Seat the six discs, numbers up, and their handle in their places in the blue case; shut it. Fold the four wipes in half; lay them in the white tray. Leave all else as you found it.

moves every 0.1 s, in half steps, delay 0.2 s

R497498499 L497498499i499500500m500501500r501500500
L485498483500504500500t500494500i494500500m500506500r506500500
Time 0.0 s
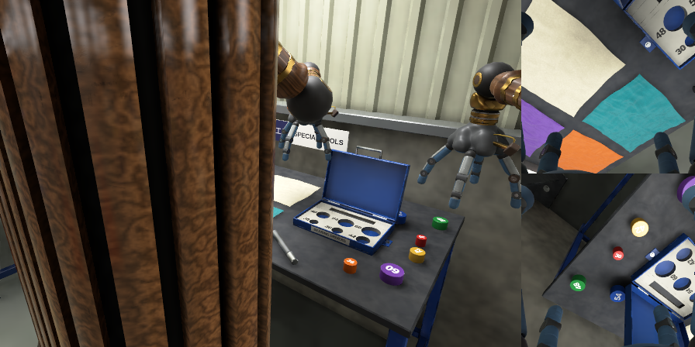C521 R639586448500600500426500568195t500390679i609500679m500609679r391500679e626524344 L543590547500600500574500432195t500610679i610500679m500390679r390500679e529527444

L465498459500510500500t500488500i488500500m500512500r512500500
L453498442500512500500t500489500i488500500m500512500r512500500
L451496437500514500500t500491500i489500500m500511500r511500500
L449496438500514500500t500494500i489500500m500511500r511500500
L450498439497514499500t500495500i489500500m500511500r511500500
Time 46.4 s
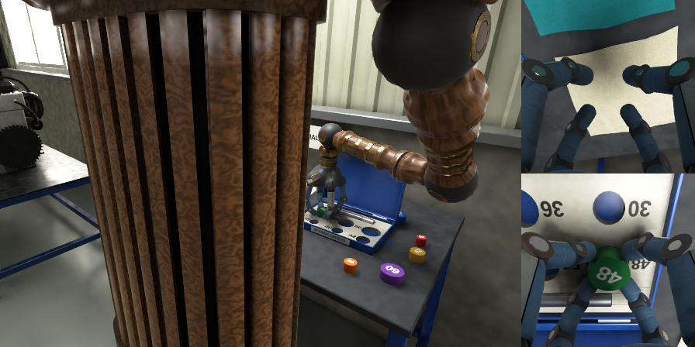C521 R560637512500600500490500599046t500467678i534500678m500533678r468500678e611568421 L512607556500600500401500513053t500536679i536500679m500464679r464500679e414550523

Rt500491501i508500501m501508501r490500501
Rt500493501m501507501r492499501
Rt500497501i503500501m500503501r496499501
Rt500503500i495500499m500495499r505500499
Rt500510497i486500495m500485495r515500495
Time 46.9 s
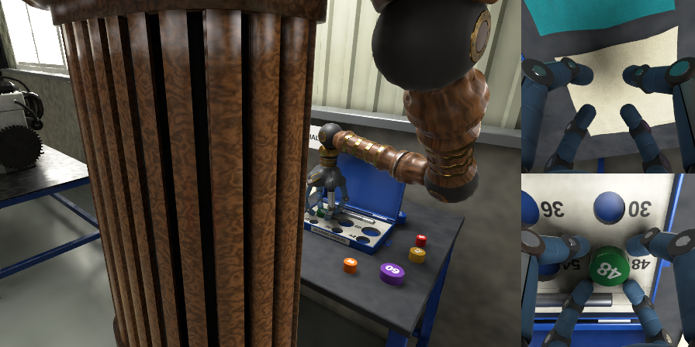C521 R560637512500600500490500599063t500458678i541500678m500541678r458500678e611568420 L512607556500600500401500513053t500536679i536500679m500464679r464500679e414550523

Rt500517493i476500490m500476490r524500490
Rt500515494i479500491m500479491r521500491
Rt500493503i509500504m500510504r490500504
Rt500490505i511501505m500513505r488501506
Rt500489505i513501505m500514505r486501506
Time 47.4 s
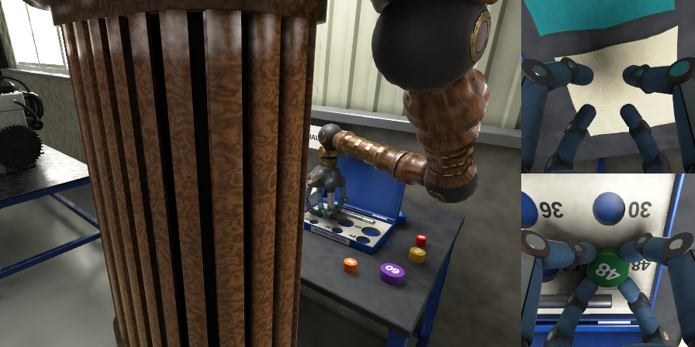C521 R560637512500600500490500599043t500468675i531500675m500530675r469500675e611569420 L512607557500600500401500513053t500536679i536500679m500464679r464500679e414550523

Rt500493503i508500503r493500503
R498496496t500490501i511500501m500511501r489500501
R498488496t500485500i516500500m500516500r483500500
R498478496t500484499i518500499m500518499r482500499
R498470496t500486499i514500499m500514499r485500499
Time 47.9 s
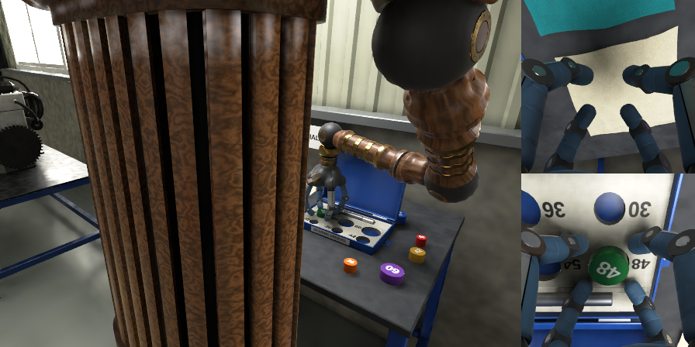C521 R560636512500600500490500599073t500454680i546500680m500546680r455500680e611568420 L512607557500600500401500513053t500536679i536500679m500464679r464500679e414550523

R498470496t500487499i513500499m500513499r486500499
R500472496t500486500i514500500m500513500r486500500
R510476480t500484500i516500500m500516500r484500500e516492492
R532480450t500483500i518500500m500517500r483500500e533504462
R548484429t500483500i518500500m500518500r482500500e542514439
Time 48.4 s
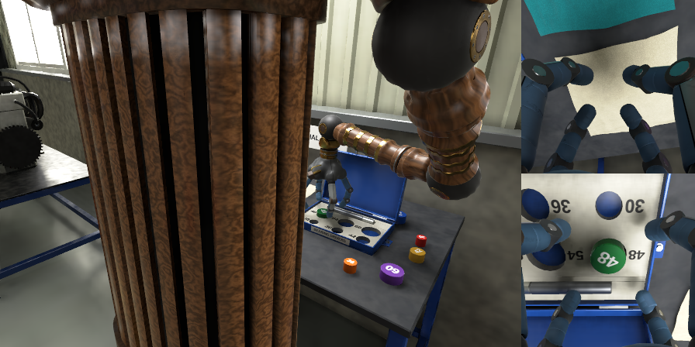C521 R560629511500600500490500599119t500430679i569500679m500569679r431500679e612567421 L512607556500600500401500513053t500536679i536500679m500464679r464500679e414550523

R551486421t500482500i518500500m500518500r481500500e541516432
R558488425498492501500t500484500i518500500m500518500r481500500e542510434
R565494432497480499500t500483499i518500499m500518499r482500499e547500434
R572498436497472499500t500486500i516500499m500516499r485500499e548492433
R574498437498468501500e549486431
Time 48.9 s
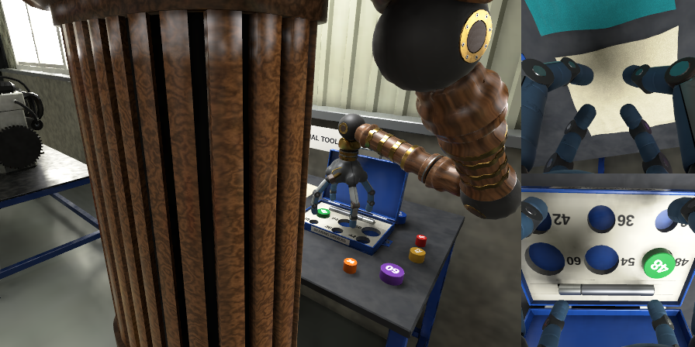C521 R571625495500600501488499599169t500405679i594500680m500594680r406500680e623570404 L513607556500600500401500513053t500536679i536500679m500464679r464500679e414550523

R576498436498466501500e548482429
R576500436497468499500t500498499e545478431
R573500435497468499500e542476430
R574498437497468499500e541474428
R574498437500470500500e538472425
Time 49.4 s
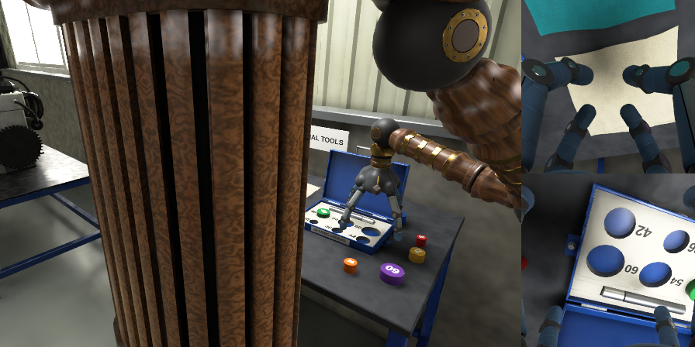C521 R591625478500600501459499591195t500391679i610500678m500610678r391500678e636567384 L512607556500600500401500513053t500536679i536500679m500464679r464500679e414550523

R574498437498470501500
R572500451497468499500
R566500476499468498500
R562500495500470500500
R563502502500470500500
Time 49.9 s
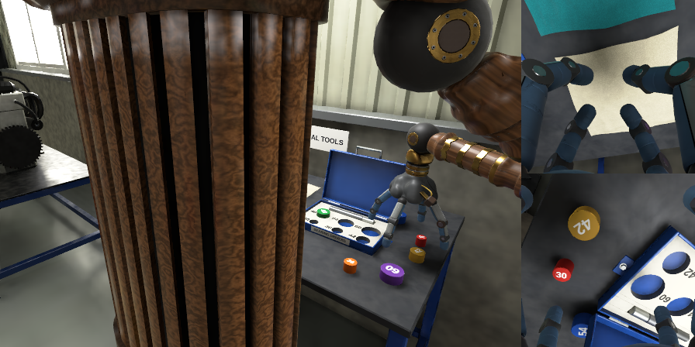C521 R611625462500600500434500575195t500390678i610500679m500610679r391500679e646559364 L512607556500600500401500513053t500536679i536500679m500464679r464500679e414550523

R561502503500468500500
R560500501500468500500
R559500499500470500500
R562500500500470500500
R562500500502468499500
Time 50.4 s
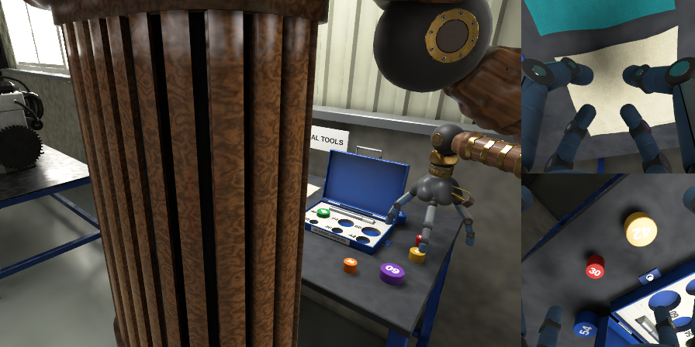C521 R630626462499600500413500549195t500390678i610500679m500610679r391500679e651550360 L512607557500600500401500513053t500536679i536500679m500464679r464500679e414550523

R560500501502468499500
R557502513499476498500e511474519
R552504540e507480548
R546504560e499488564
R544506566502500499500e495492569
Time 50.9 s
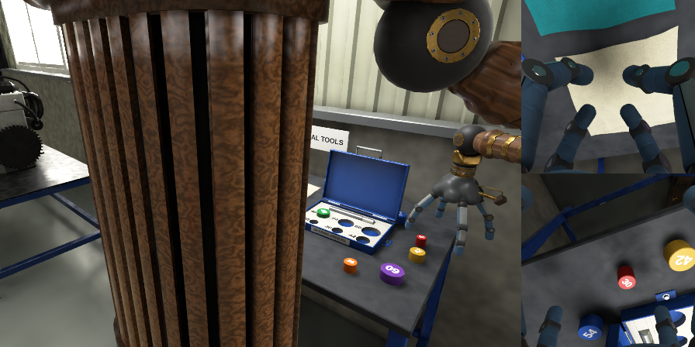C521 R645627464499600499403500525195t500390678i610500679m500610679r391500679e655543361 L512607556500600500401500513053t500536679i536500679m500464679r464500679e414550523

R544504566
R545504563
R545504563
R543506564
R529504557
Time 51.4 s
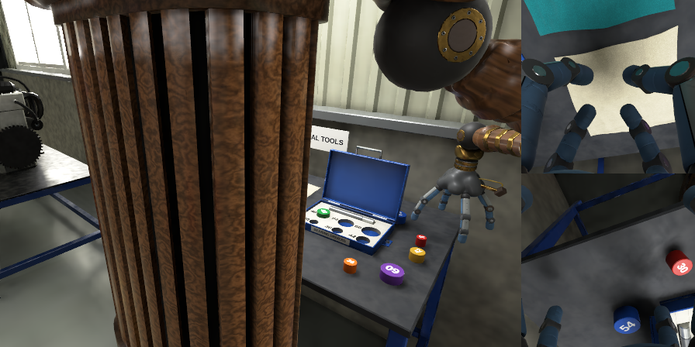C521 R659628483499600499403499524195t500390678i610500679m500610679r391500679e654540379 L512607557500600500401500513053t500536679i536500679m500464679r464500679e414550523

R500504542e486494551
R477502531e488496536
R470502525
R470500525
R472502526
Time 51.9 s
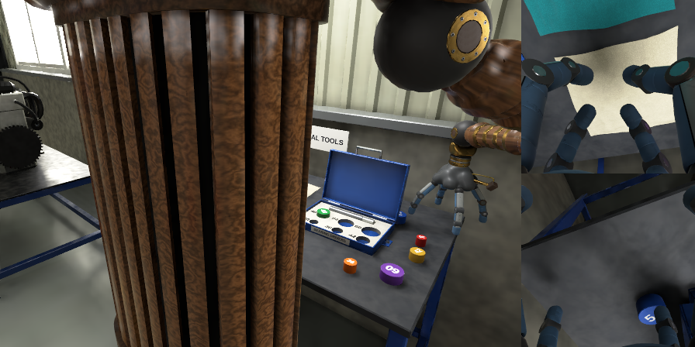C521 R661630496500600499403500524195t500390678i610500679m500610679r391500679e650539394 L512607557500600500401500513053t500536679i536500679m500464679r464500679e414550523

R473504528
R473504528
R476500520
R490498507
hold
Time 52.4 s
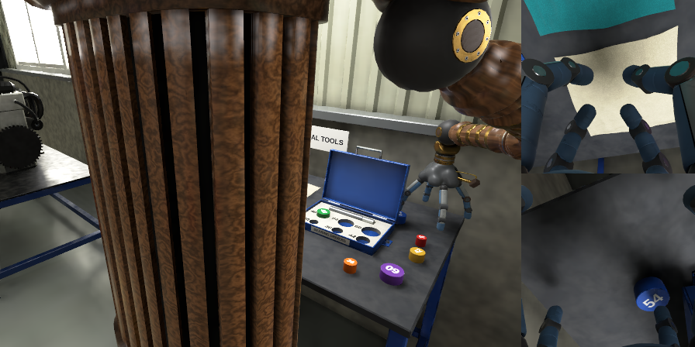C521 R653631504500600500403500524195t500390678i610500679m500610679r391500679e646540401 L512607557500600500401500513053t500536679i536500679m500464679r464500679e414550523

hold
hold
R499498498
hold
R499498498
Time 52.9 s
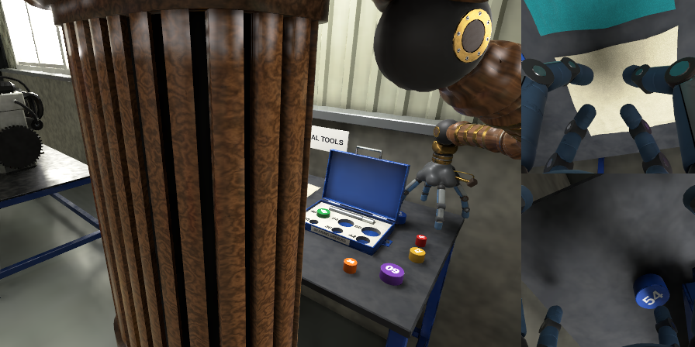C521 R653631505500600500403500524195t500390678i610500679m500610679r391500679e646540402 L512607556500600500401500513053t500536679i536500679m500464679r464500679e414550523

hold
hold
Rt500500501m500511495
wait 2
Rt500501500m500503498
hold
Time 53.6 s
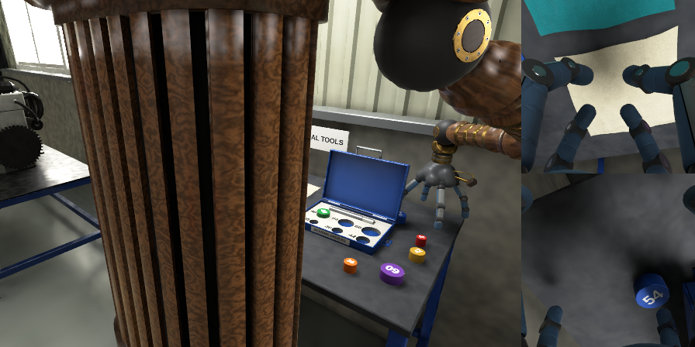C521 R653631505500600500403500524195t500389679i610500679m500615677r391500679e646540402 L512607556500600500401500513053t500536679i536500679m500464679r464500679e414550523

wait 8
R494502501500498500500
R486506504500496500500
R483508506500496500500
R483508506500496500500
R482508504500496500500
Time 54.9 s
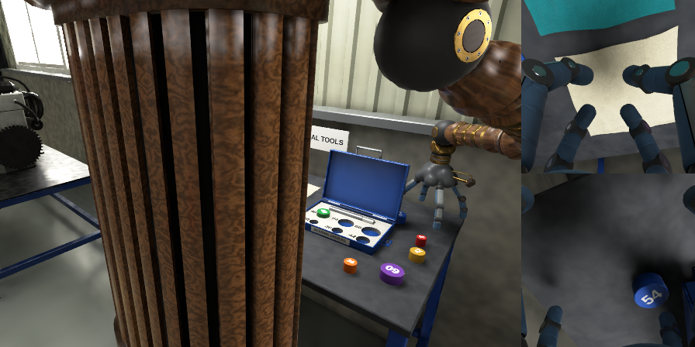C521 R651632506500600500403500523195t500391679i610500679m500620673r391500679e645540403 L512607556500600500401500513053t500536679i536500679m500464679r464500679e414550523

R482510504500496500500e492500515
R490510502
R497512499
R501512497
R501512497
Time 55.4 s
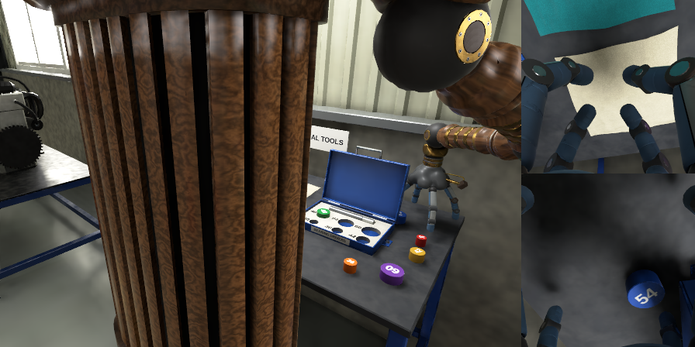C521 R647635508500600499402500520195t500391679i610500679m500620673r391500679e643541406 L512607556500600500401500513053t500536679i536500679m500464679r464500679e414550523

R501512497
R498512496
R498512496
R498512496
hold
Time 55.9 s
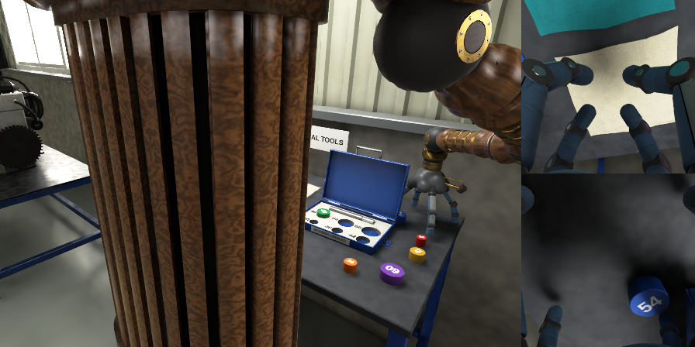C521 R647639508500600499402500520195t500391679i610500679m500620673r391500679e642543406 L512607556500600500401500513053t500536679i536500679m500464679r464500679e414550523

hold
R501498497
hold
Rt500503500i496500500m500486505r504500500
R499498498t500508500i491500500m500480505r509500500
Rt500511500i488500500m500478504r512500500
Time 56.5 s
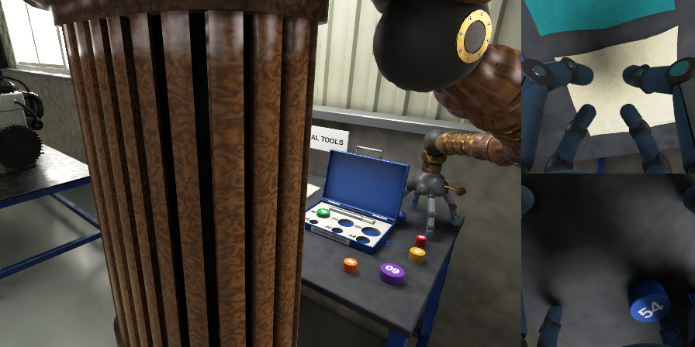C521 R647640508500600499402500520195t500391679i610500679m500620673r391500679e642544407 L512607556500600500401500513053t500536679i536500679m500464679r464500679e414550523

Rt500510500i488500500m500496502r512500500
Rt500507500i488500500r512500500
Rt500504500i488500500r512500500
Rt500504500i488500500r512500500
Rt500506500i488500500r512500500
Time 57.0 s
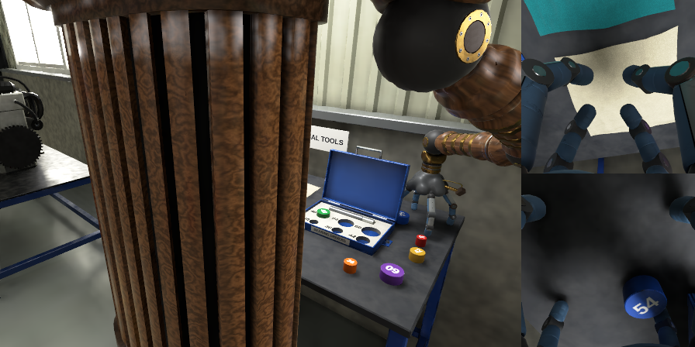C521 R647640508500600499402500520182t500404679i594500679m500606678r407500679e642544407 L512607557500600500401500513053t500536679i536500679m500464679r464500679e414550523

Rt500508499i489500500r511500500
Rt500507499i495500500r505500500
Rt500507500i496500500r504500500
Rt500506500
Rt500507500
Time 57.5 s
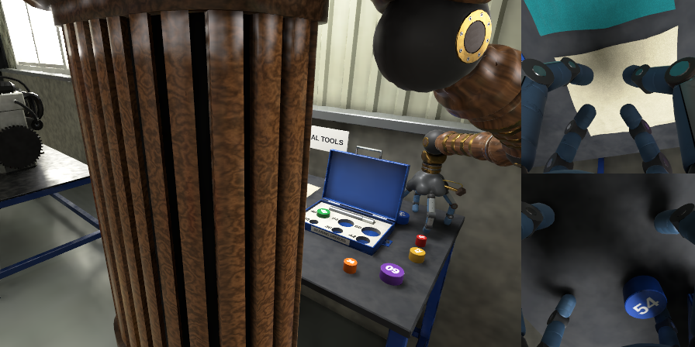C521 R647640508500600499402500520175t500413679i578500679m500607678r423500679e642544407 L512607556500600500401500513053t500536679i536500679m500464679r464500679e414550523

Rt500507500
Rt500497501i495500500m500494502r505500500
Rt500504501i482500499m500480505r518500499
Rt500498500i500499500m500495500r499500500
Rt500500499i505500500m500504498r495500500
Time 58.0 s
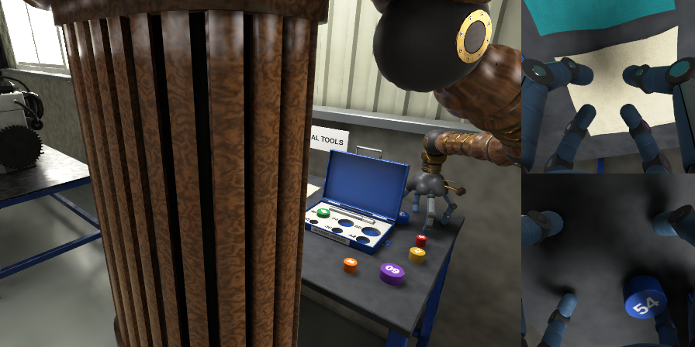C521 R647640508500600499402500520165t500423679i576500679m500607678r425500679e642544407 L512607556500600500401500513053t500536679i536500679m500464679r464500679e414550523

Rt500499499
Rt500501500m500506499
Rt500503500m500502500
Rt500506500i491500500m500489503r509500500
Rt500516499i475500497m500470505r524500497
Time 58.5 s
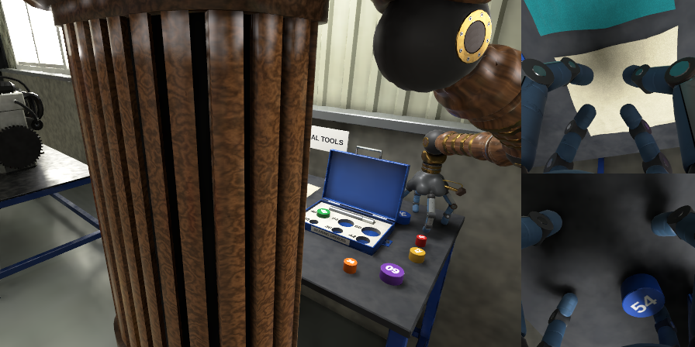C521 R647640508500600499402500520164t500422679i574500679m500606679r426500679e642544407 L512607556500600500401500513053t500536679i536500679m500464679r464500679e414550523

Rt500499500i502500500m500497499r498500500
Rt500496501m500507498
Rt500493500i515500501m500483496
Rm500478498
Rm500480499
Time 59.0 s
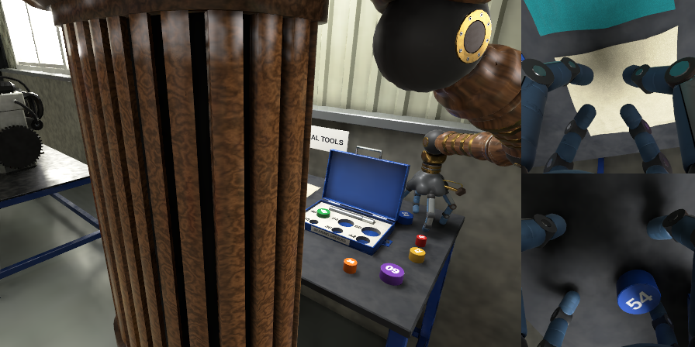C521 R647640508500600499402500520149t500427679i569500679m500596680r432500679e642544407 L512607557500600500401500513053t500536679i536500679m500464679r464500679e414550523

Rm500492499
Rm500495500
hold
Rm500496500
hold
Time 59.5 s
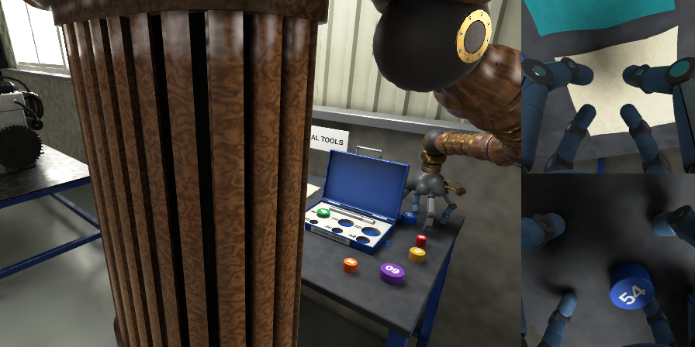C521 R647640508500600499402500520130t500425678i574500679m500575679r426500679e642544407 L512607557500600500401500513053t500536679i536500679m500464679r464500679e414550523

hold
Rm499498500
Rm499499500
hold
Rm500500501
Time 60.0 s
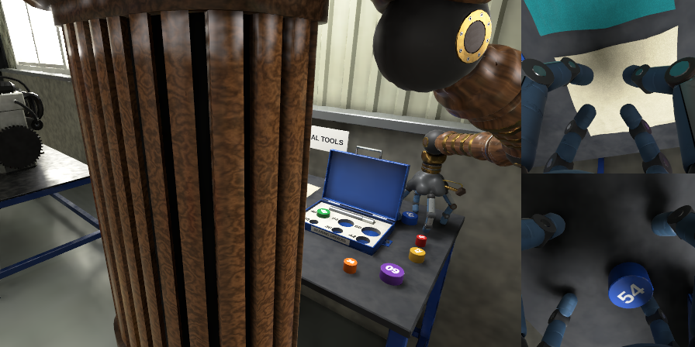C521 R647640508500600499402500520128t500425678i574500679m500573679r426500679e642544407 L512607556500600500401500513053t500536679i536500679m500464679r464500679e414550523

Rm500501500
Rm501502500
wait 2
Rt500506500i494500500m500494500r506500500
Rt500511500i489500500m500488500r511500500
Rt500512500i488500500m500488500r512500500
Rt500512500i488500500m500501500r512500500
Rt500511500i488500500r512500500
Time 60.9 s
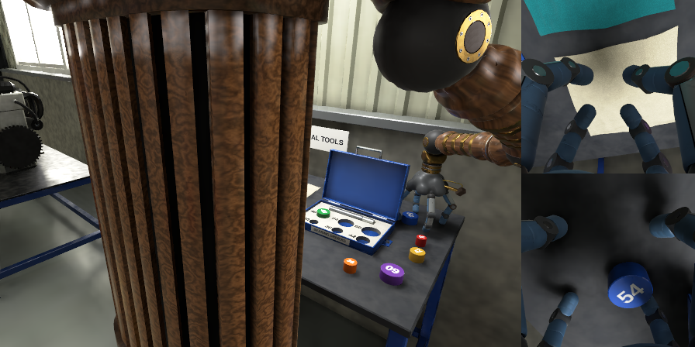C521 R647640508500600499402500520120t500431679i570500679m500571679r430500679e642544407 L512607556500600500401500513053t500536679i536500679m500464679r464500679e414550523

Rt500511500i488500500r512500500
Rt500511500i488500500r512500500
Rt500511500i488500500r512500500
Ri493500500m500499500r507500500
Rt500506498i491500497m500486498r509500497
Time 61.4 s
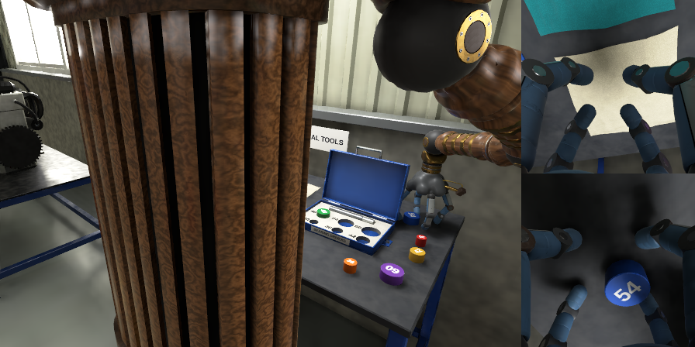C521 R647640508500600499402500520104t500447679i553500679m500571679r447500679e642544407 L512607556500600500401500513053t500536679i536500679m500464679r464500679e414550523

Rt500501500i498500500m500498500r502500500
Rt500503501i497500501m500495501r503500501
Rt500505499i492500498m500490499r508500498
Rt500516493i476500490m500472494r524500490
Rt500525488i465500482m500459487r535500482
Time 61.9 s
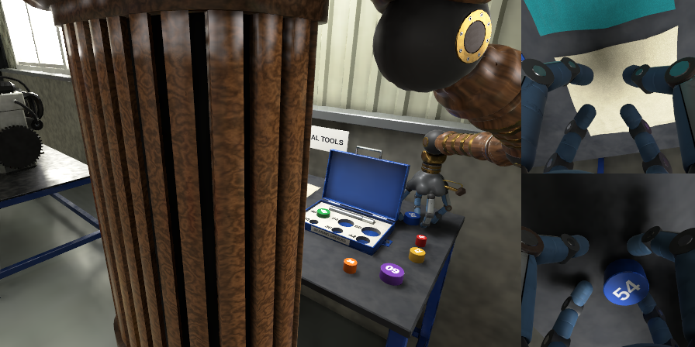C521 R647640508500600499402500520089t500457678i543500678m500566679r458500678e642544407 L512607557500600500401500513053t500536679i536500679m500464679r464500679e414550523

Rt500520491i473500486m500467489r527500486
Rt500507498i481503491m500479493r519502491
Rt500478510i513504506m500499504r486504506
Rt500474511i516505507m500492504r484505507
Rt500479508i517506507m500490503r482506507
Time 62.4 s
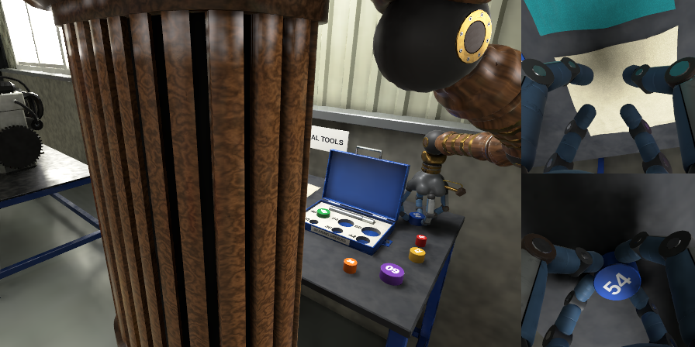C521 R647641508500600499402500520049t500479670i529495673m500547676r472496673e641544407 L512607557500600500401500513053t500536679i536500679m500464679r464500679e414550523

Rt500496501i508503502m500489501r493502502
Rt500503499i500500499m500490500r500500499
R501498497t500504499i497499499m500492499r503499499
Ri497499499m500494498r503499499
hold
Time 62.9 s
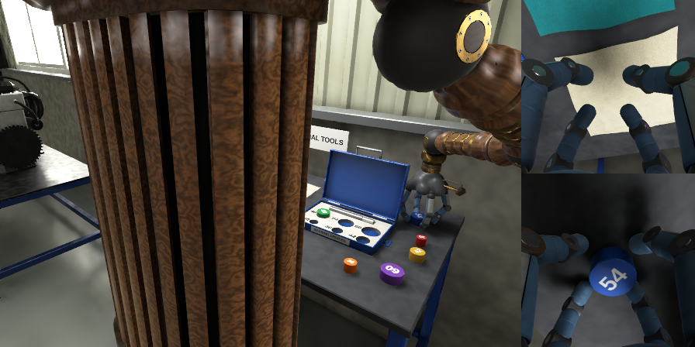C521 R647640508500600499402500520064t500457680i544501680m500541681r457501680e641544407 L512607557500600500401500513053t500536679i536500679m500464679r464500679e414550523

Rm499498498
Rm499499498
Rm500500498
R501496497m500502499
Rm500503500
